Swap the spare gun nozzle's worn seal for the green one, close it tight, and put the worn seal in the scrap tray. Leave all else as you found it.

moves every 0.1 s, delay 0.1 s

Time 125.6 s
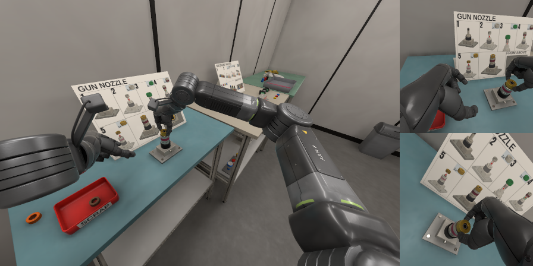C536 R471582359500600500429500570014t515526624i515567625m507543565r491541558l479540552e566548330 L450572321537574556583500445036t515488624i515419626m507457574r490460566l478460559e386547241

R500499499500561500500
R500499499500562499500i502486496r499501499l500501499
R500499498501557499500t501508498i501491498r500501499e449489498
R500499498501536499500t500502500i500498500r501500500l501500500
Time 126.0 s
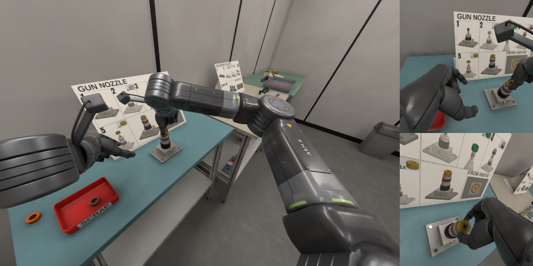C536 R471582359499600499500501600014t515526624i515567625m507544564r490541557l478541551e553544331 L450572321537574556583500445036t515488624i515419626m507457574r490460566l478460559e386547241

R500499498501514499500t500499500i500501500l500499501
R501499499500500499500t500498500i500501500r500499501
R501499499500491499500i500502500
R501499499500471500500t500497500i500502500
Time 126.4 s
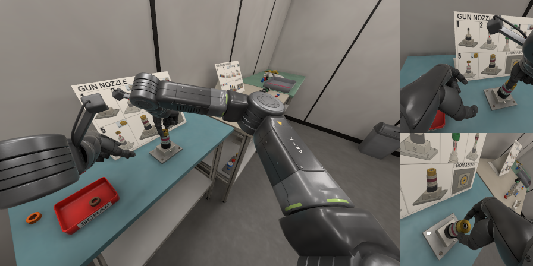C536 R471582359500600500519500598017t515524624i515569626m507544564r491541557l478541552e545542330 L450572321537574556583500445036t515488624i515419626m507457574r490460566l478460559e386547241

R500499499500451500500t500497500i500504500
R502499499500440500500i500503500e550511500
R502499499500439501500m500499505r500500502l501499503
R501498499500441501500t500499500m500500506r500501505
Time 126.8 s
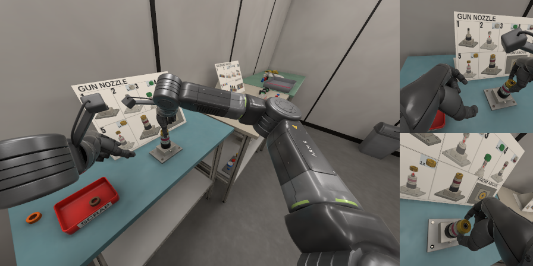C536 R471582359501600500458501591022t515522624i515573626m507544564r490541558l478540552e557545331 L450572320537574556583500445036t515488624i515419626m507457574r490460566l478460559e386547241

R500498500500443501500m500500506l500499503
R499498500500445501500m500500506r500500503
R500499500500445501500r500500502l500500502
R500499499500445501500m499500504r500500502
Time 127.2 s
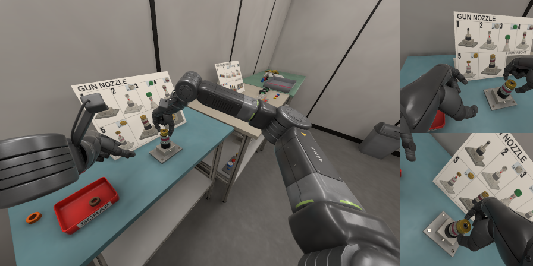C536 R471582359501600500407501537022t514521624i515573626m507544572r490541562l478539555e566550330 L450572321537574556583500445036t515488624i515419626m507457574r490460566l478460559e386547241

R500499499500444501500
R499498499500442501500t500505500i500494500r500499503l501500503e460505504
R499499499500440500500
R499498498500450500500i500494500l500500502
